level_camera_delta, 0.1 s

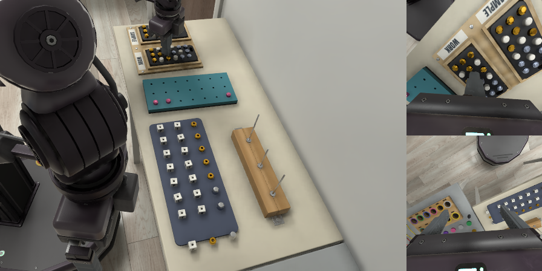R -78 436 170, 0 100 0, 9 0 100, 110. L -32 650 783, 0 100 1, 48 -1 88, 0. Base. Camera 693, 10 80 59, 99 -12 0

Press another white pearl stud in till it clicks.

R503500502500500500500 L502496495499500501501 B500500500
